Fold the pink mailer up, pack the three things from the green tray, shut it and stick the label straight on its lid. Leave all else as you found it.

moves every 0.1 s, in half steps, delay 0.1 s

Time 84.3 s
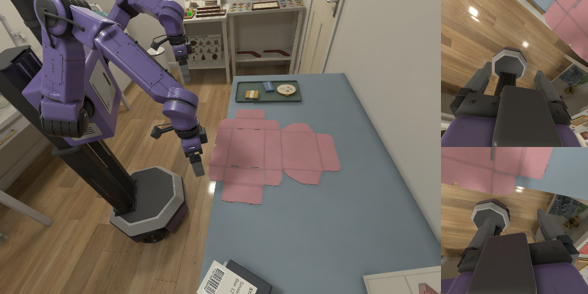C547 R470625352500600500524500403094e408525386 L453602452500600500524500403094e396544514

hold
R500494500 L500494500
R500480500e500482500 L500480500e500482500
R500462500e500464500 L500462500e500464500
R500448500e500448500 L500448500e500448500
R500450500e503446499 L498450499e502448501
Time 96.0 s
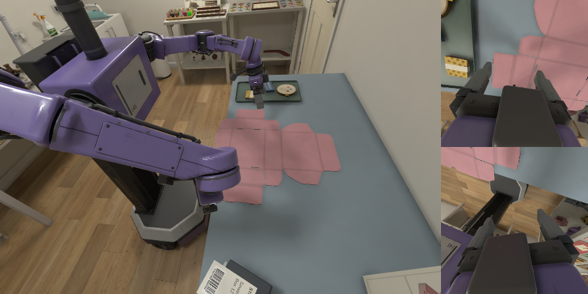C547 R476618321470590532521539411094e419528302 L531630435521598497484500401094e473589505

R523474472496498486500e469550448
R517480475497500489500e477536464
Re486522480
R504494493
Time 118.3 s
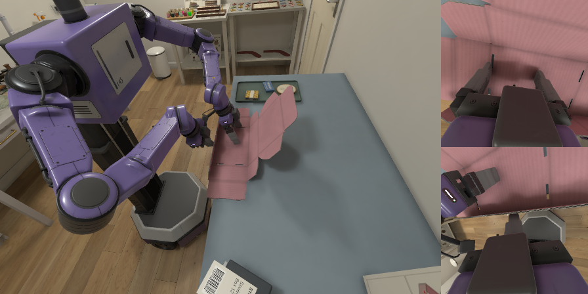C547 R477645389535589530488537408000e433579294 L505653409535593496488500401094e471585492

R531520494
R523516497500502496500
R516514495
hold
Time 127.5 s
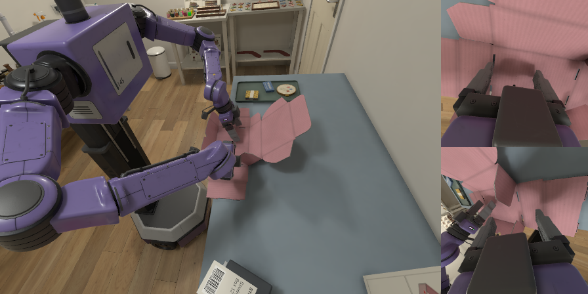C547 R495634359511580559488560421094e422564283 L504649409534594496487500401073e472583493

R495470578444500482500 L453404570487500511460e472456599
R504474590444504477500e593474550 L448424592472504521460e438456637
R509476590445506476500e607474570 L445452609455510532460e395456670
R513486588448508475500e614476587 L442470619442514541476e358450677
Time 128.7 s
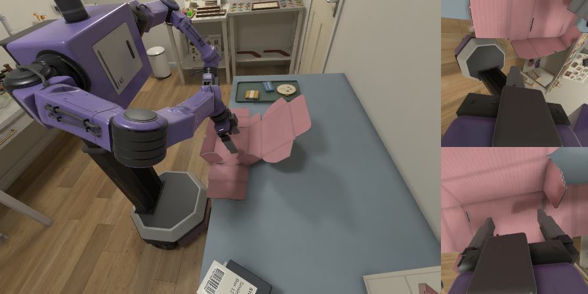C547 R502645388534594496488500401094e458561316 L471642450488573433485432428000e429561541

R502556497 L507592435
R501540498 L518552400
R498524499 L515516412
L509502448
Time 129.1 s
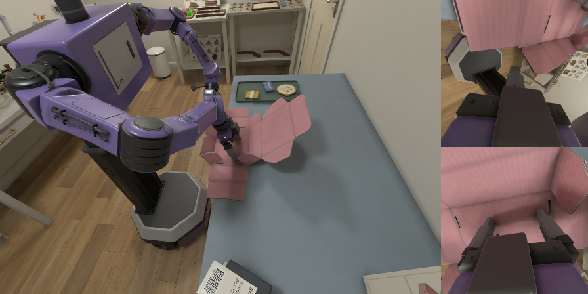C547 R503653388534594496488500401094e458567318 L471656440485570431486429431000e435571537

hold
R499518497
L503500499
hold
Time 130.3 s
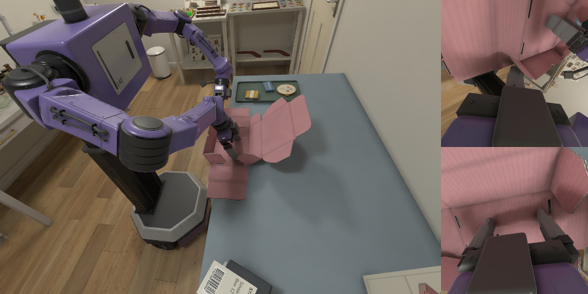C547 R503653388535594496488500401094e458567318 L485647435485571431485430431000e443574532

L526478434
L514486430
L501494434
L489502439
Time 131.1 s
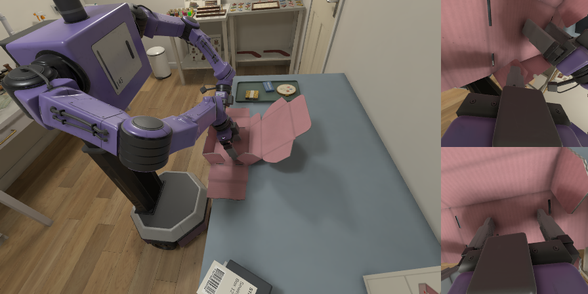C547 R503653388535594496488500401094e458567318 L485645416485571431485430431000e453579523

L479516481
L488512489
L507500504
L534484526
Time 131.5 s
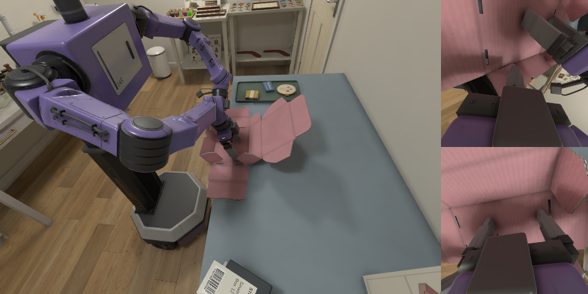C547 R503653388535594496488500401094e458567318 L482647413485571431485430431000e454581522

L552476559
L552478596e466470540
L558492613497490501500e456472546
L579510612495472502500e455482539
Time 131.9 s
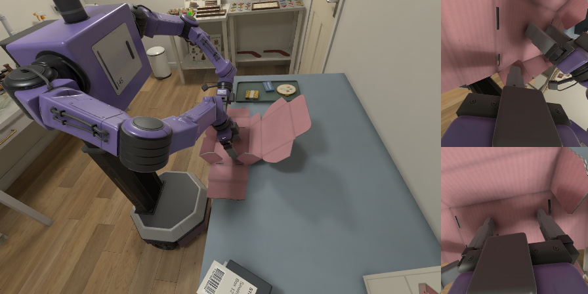C547 R503653388535594496488500401094e458567318 L488643423485571431485430431000e452578525

L608520598493454501500e467492525
L626526590493442501500
L634528571493450501500
L643526544496466500500
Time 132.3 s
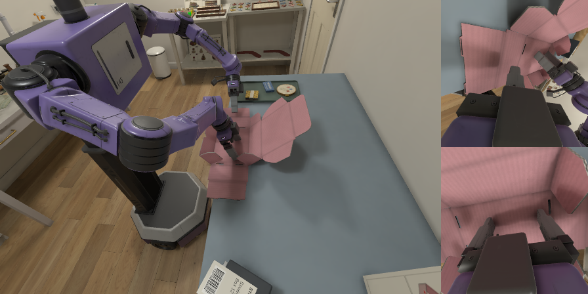C547 R503653388535594496488500401094e458567318 L505646440503568427502427432000e446575530

L647526516
L652524499e576544414
L627522487e570540413
L581518470
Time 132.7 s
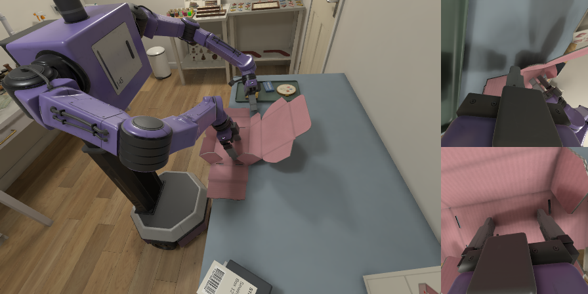C547 R503653388535594496488500401094e458567318 L528650444510567426509426434000e453580523

L532514451
L497508432
L486506435
L490504453
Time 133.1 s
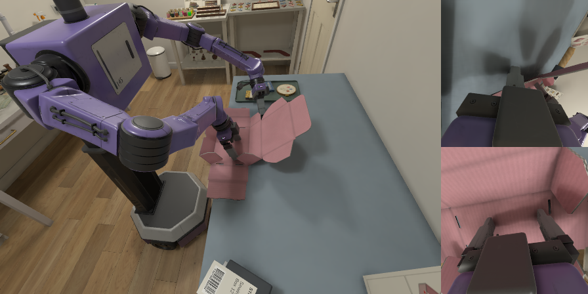C547 R503653388535594496488500401094e458567318 L534652436510567426509426434000e460584513

L483500481
L463496497
L440488501e467488546
L428486501
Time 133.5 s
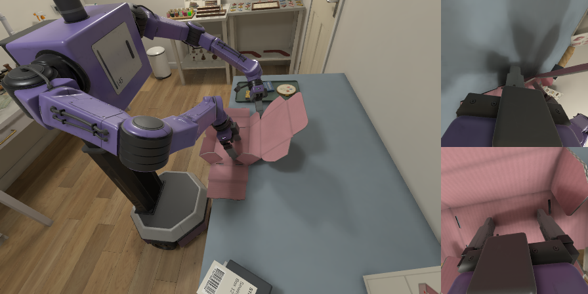C547 R503653388534594496488500401094e458567318 L531650432512567426509425434000e460583514

L431484493
L443478479
L454470463
L462466449
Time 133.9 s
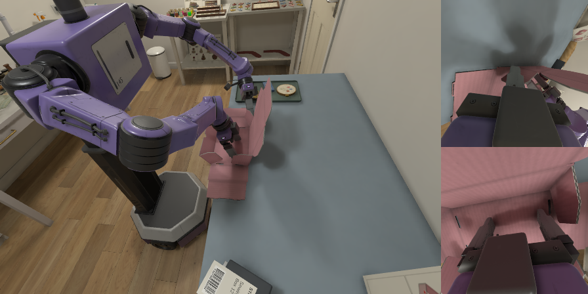C547 R503653388535594496488500401094e458567318 L520647432511567427509426433000e455579522

L467472436
L480482429e521502480
L491496426
L501508429
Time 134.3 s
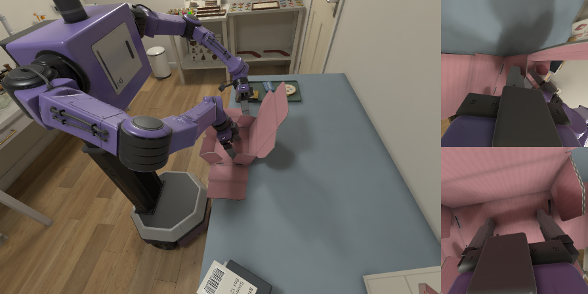C547 R503653388535594496488500401094e458567318 L514642422511567427509426433000e456577522

L510516441
L515522449
L520524461
L519526470
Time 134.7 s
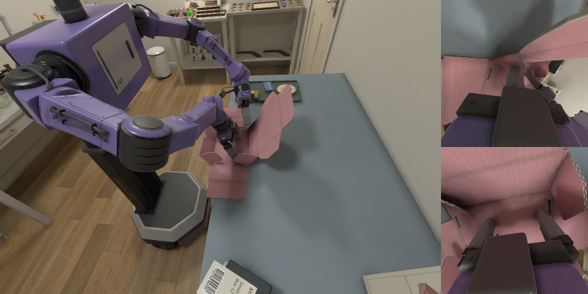C547 R503653388535594496488500401094e458567318 L516644412511567427509426434000e461579515

L516522479
L512518486
L501502503
L484482528e480492532
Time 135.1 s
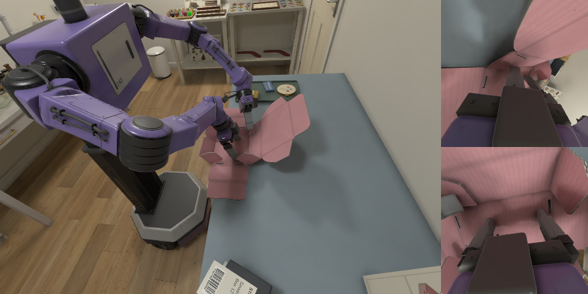C547 R503653388535594496488500401094e458567318 L518647409511567427509426434000e463581511

L476468562
L482468600
L491478601
L499490571
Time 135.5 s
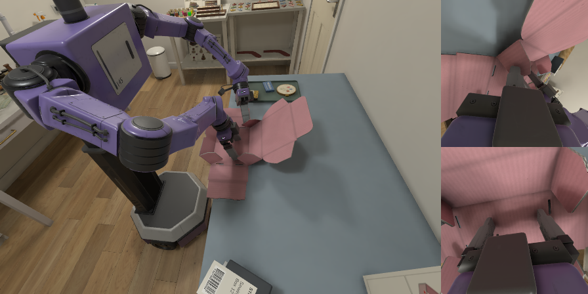C547 R503653388535594496488500401094e458567318 L514642419511567427509426433000e459579518

L501496531499502502500
R499522497501500503500 L503500506
hold
L503502502
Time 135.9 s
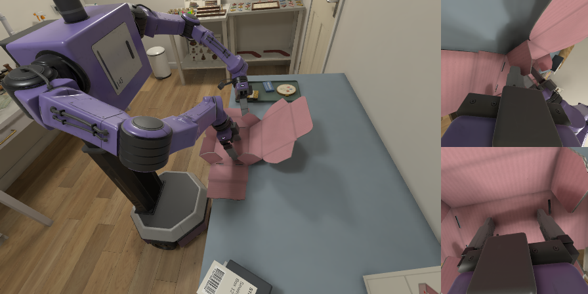C547 R503653388535594496488500401094e458567318 L514641425510567426509426434000e455576523

hold
L504502500
L502500501503504499540
L491492508513524489540
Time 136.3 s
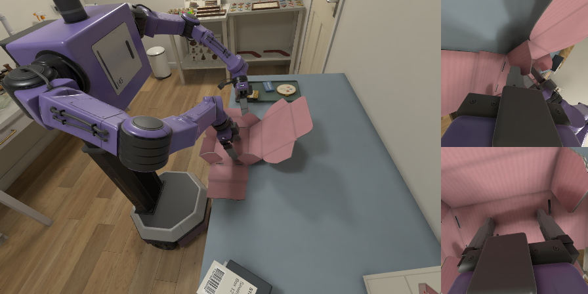C547 R503653388535594496488500401094e458567318 L514641426510567426509426434000e454576523

L476480518527550476540e504480505
L465470529538568466540e506472506
L462466534542578462540e509468505
L463464537544580463518e512466502
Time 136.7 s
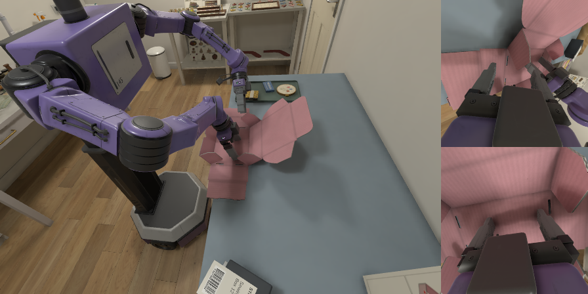C547 R503653388535594496488500401094e458567318 L510638429502576435481437425086e455574524

L466464536544580463500e514466499
L474468526542582466500e522472489
L482472515540584470500e533480475
L498482492535588479500
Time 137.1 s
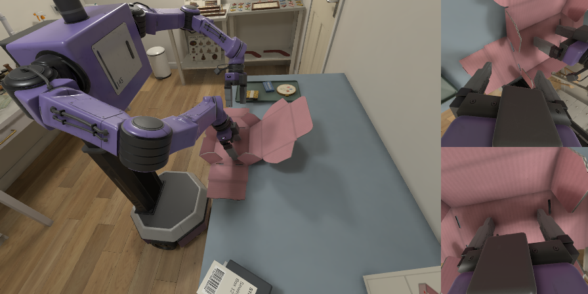C547 R503653388535594496488500401094e458567318 L504632434495590456436463432094e457568524

L516488472534590485500
L527494456533592491500
L534494452532592493500e577494388
L535494451531592494500e569492383
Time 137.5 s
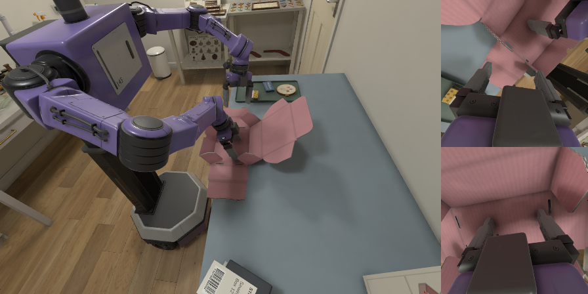C547 R503653388535594496488500401094e458567318 L505629430487597479407480468094e467566514

L533494454529588493500e557492387
L526496466521564496500e537492418
Le518496455
hold
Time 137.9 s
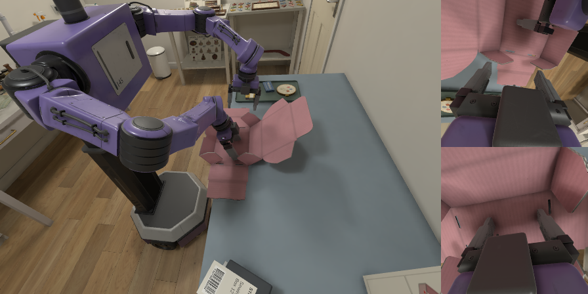C547 R503653388535594496488500401094e458567318 L510628423485599500402485510094e477565496

hold
L503502499
hold
hold
hold
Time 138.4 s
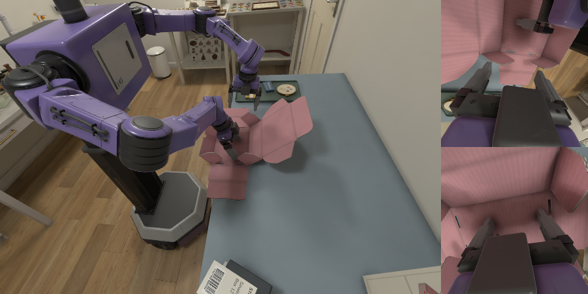C547 R503653388535594496488500401094e458567318 L510628423485599501402485512094e477565494

L505504498
hold
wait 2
L503518499
L500530500502502501500
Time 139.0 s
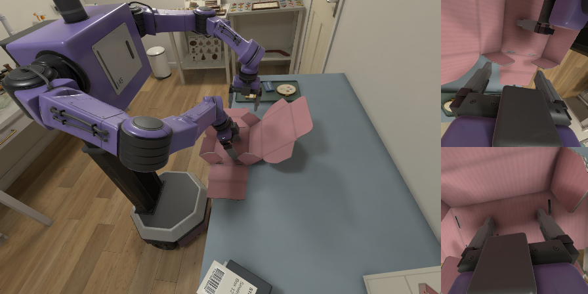C547 R503653388535594496488500401094e458567318 L511628423485599501402485512094e477565494

L495538502502502504500
L492532502502500505500
L482522504502500505500
L473512503e493512512
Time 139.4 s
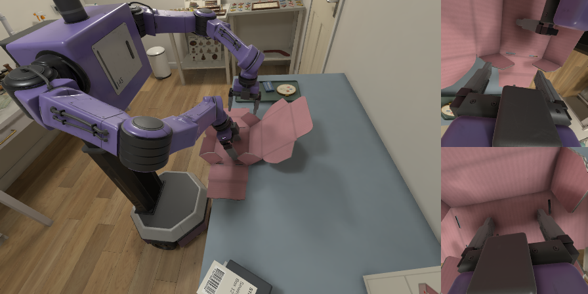C547 R503653388535594496488500401094e458567318 L510633423484599502402484513094e477567493

L465506505500500504500e493506517
L462508506501500507500e494506515
L462510506502500513500e496502511
L463512504502500517500e498506503
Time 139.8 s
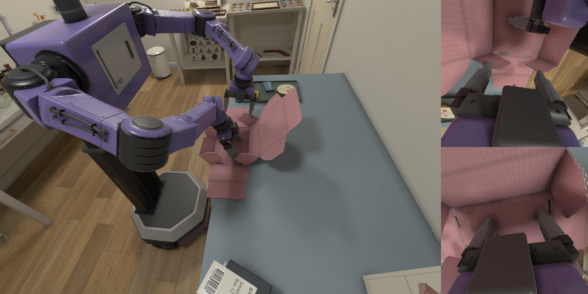C547 R503653388535594496488500401094e458567318 L504633423482598502402482512094e476567496

L465516505503500523500
L468520505503500523500
L477526503501500503500
L489532503498500478495
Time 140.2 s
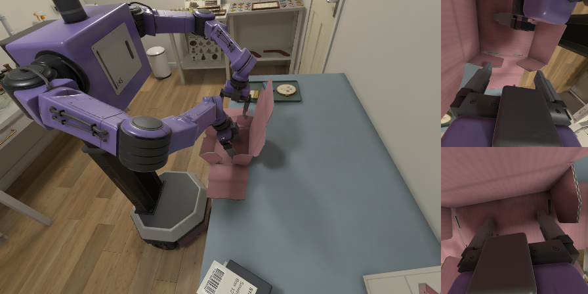C547 R503653388535594496488500401094e458567318 L498634424474597503404474512093e476568496

L507532499496500459500e481514538
L520528497494500453477e481516533
L528526495495500465500e487516518
L525528496496502482479e493516505
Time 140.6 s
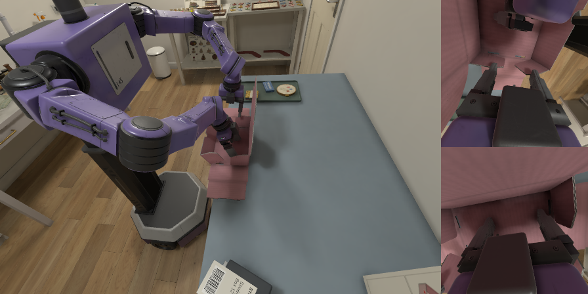C547 R503653388535594496488500401094e458567318 L498637424492600502401492512067e474569501

L517534498e497518498
R499520497 L514530499501500498481
R499508497 L512532502
R499496497 L509524500500500500489
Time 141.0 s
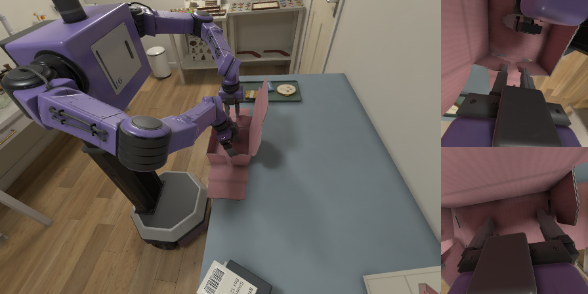C547 R503653388535594496488500401094e458567318 L500639424500600500401500513024e473571501

R499478497 L509524500
R498458496 L505518498
R488428489e492460473 L504518500
R476408477500500500500e484450459
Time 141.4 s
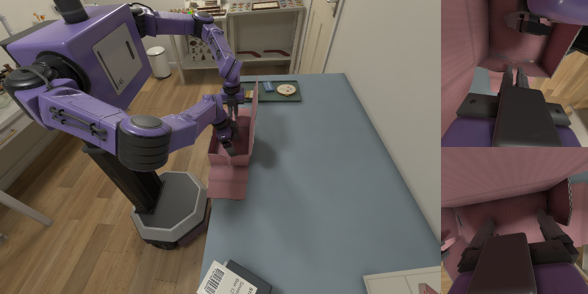C547 R502650388534594496488500401094e458565317 L501641424500600500401500513011e473571501

R467402461500502496500e470448439
R468410443498502487500
R477440416495502472500
R485470400495500460460
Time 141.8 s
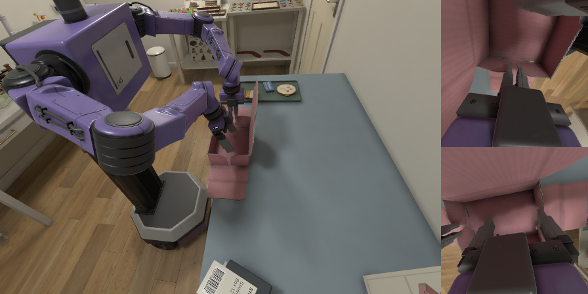C547 R497635383537593496488501401094e454557309 L501641424500600500401500513011e473571501

R496506417496500466460e441510434
R504532452497500480460e468526468
R512560484498500495476
R518578496498502499500
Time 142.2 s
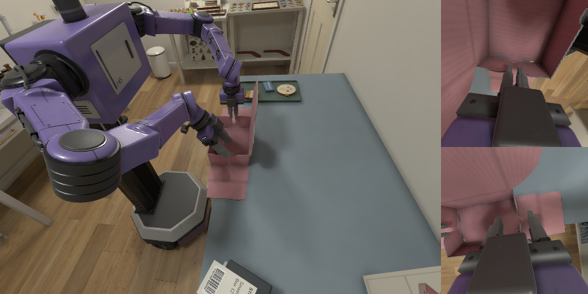C547 R495632369553584494488501401054e445556297 L501641423501600500401500513011e473571501

R517590498
R515588497
R511564497
R507536499500498500460
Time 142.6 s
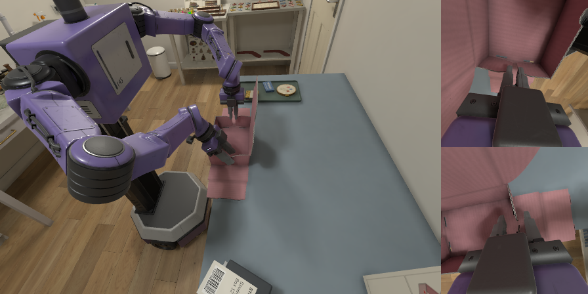C547 R497645369554584493487500401040e447562300 L501641423500600500401500513011e473571501

hold
hold
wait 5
L503506502
L503492502
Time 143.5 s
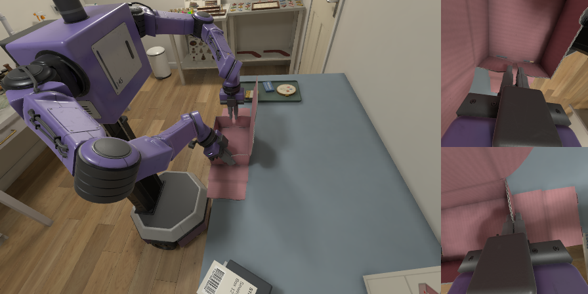C547 R498649369554584493488500401006e448564301 L501641423500600500401500513011e473571501

L503476502
L504460505500494500488e502484505
L504452530500468500500e492472530
L502456561500436500500e477468556
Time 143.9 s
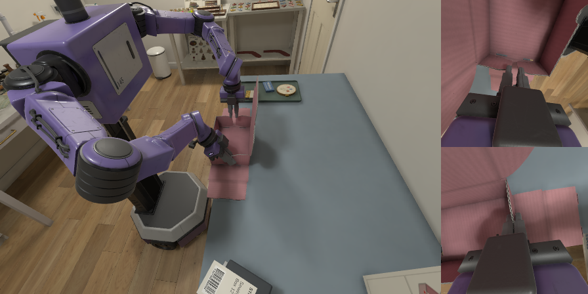C547 R498649369554584493488500401006e447564301 L501638424500600500401500512013e473569502

L496470585494414506500e460470579
L489488593489406512500e444480590
L478506591478408519500e426492598
L470522589469410526500e407502604
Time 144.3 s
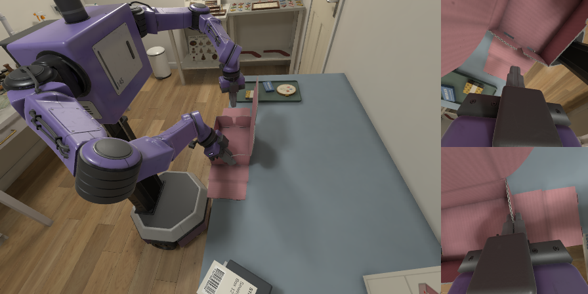C547 R498649369554584493488500401006e448564301 L501632435499600497404498472000e468564513

L467530587461412528500
L465532586458412529500
L468532585458414529500
L469534583460414530500
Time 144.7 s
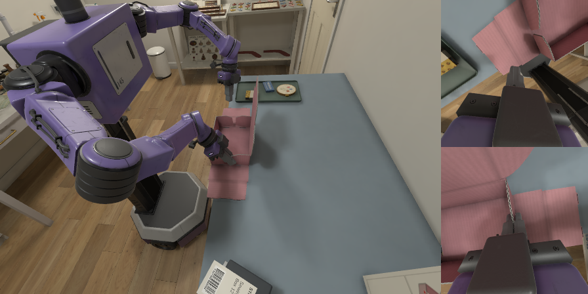C547 R498649369554584493488500401006e447564301 L496636449491596475431476432000e452564529

L473556577462420531500
L478582568466430531500
L488616546476450526500
L495630525486468517500
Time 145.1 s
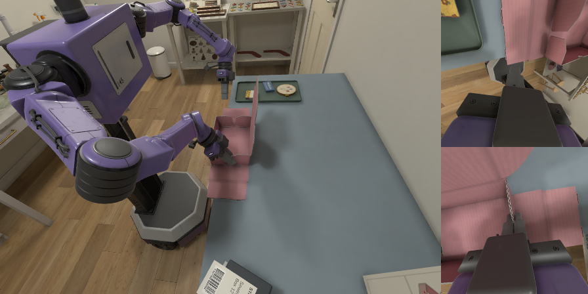C547 R498649369554584493488500401006e448564301 L491644462492586450474450417000e436562539

L498602508
L499556502498494503500
L500518500
hold
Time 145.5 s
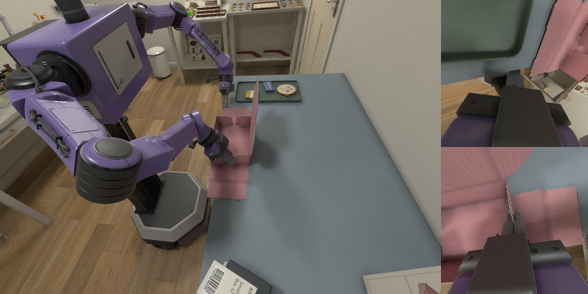C547 R498649369554584494488500401006e447564301 L490661466493582443490443418000e439567537

hold
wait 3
L498498499
hold
hold
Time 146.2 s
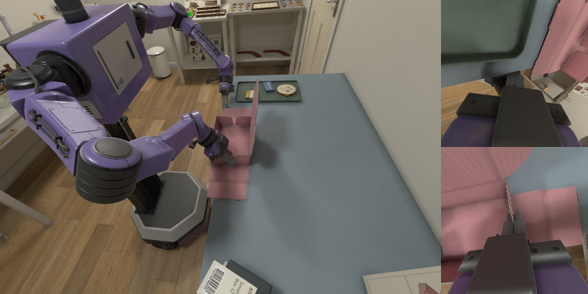C547 R498649369554584494488500401006e447564301 L490661466493582444490443418000e439567537

hold
L500500500
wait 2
L496498479498498499500e498508499
L492492461
L493472459
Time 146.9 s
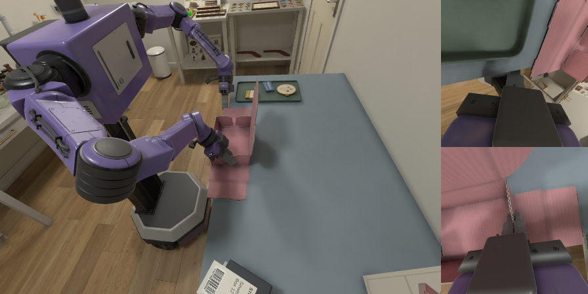C547 R498649369554584494488500401006e447564301 L490661465493582443490443418000e439567537

L496450475
L501430487
L501422487500500500510
L509422480499500502508
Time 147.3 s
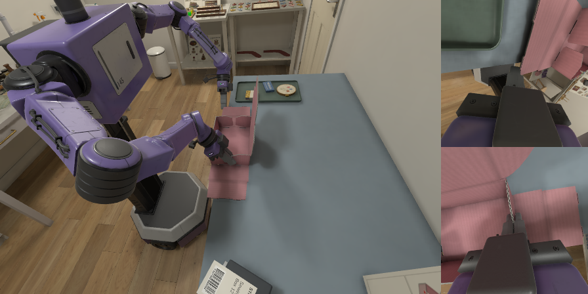C547 R498649369554584494488500401006e447564301 L489655460494582443490443419000e437565538

L517424473498500499513
L529430466498500492500
L534434460498500483530
R500504500 L537442450503500474500
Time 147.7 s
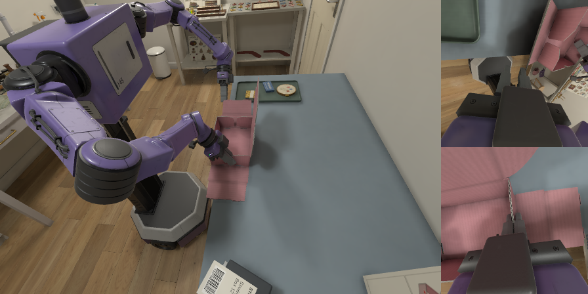C547 R498649369554584494488500401006e447564301 L491642457495582443490443419021e436562539

L538448441509500468517
L541454436513498464500e525508489
L542458430514496462518e536512481
L541466420514494462500
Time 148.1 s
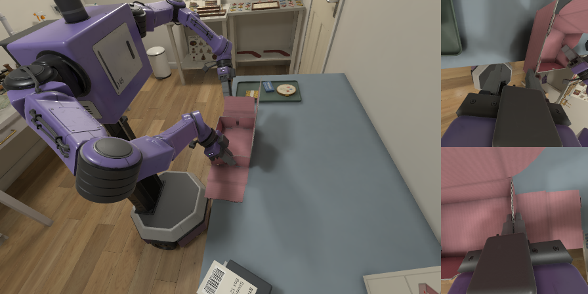C547 R498649368554584493487499401006e448564301 L497633448508584446481448417052e439561537

L539470414514492462500
L533478422514492462500
R501504503 L524484438514492462500
L518492455513490464500
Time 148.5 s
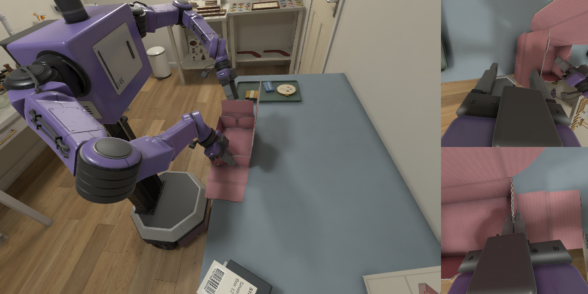C547 R498649368554584493487500401006e448564301 L503628435527584454474460412070e448564532

L515498460513490464500
L516502463511490465500
L516506463511488465500
L515512465511488472500e532544456
